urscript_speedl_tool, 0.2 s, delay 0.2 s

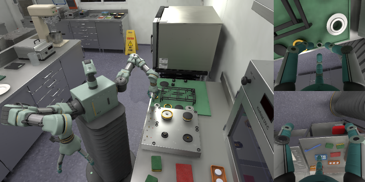R -319 728 460, 0 100 0, 73 0 68, 142, tips 0 -82 147, 71 41 147, -71 41 147. L 106 1022 1253, 0 100 0, 0 0 -100, 35, tips 0 26 146, 22 -13 146, -22 -13 146. Base. Camera 1080, -3 60 80, 100 5 0

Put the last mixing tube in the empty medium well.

speedl(in_tool([0.000, 0.000, 0.000, 0.00, 0.00, 0.00]), a=5) # right
rq_move(0) # right
set_thumb([0.000, 0.000, 0.000]) # right
set_index([0.000, 0.000, 0.000]) # right
set_middle([0.000, 0.000, 0.000]) # right
speedl(in_tool([0.004, 0.002, 0.038, 0.00, 0.00, 0.00]), a=5) # left
rq_move(192) # left
set_thumb([0.000, 0.000, 0.000]) # left
set_index([0.000, 0.000, 0.000]) # left
set_middle([0.000, 0.000, 0.000]) # left
set_base([0.000, 0.000, 0.00])
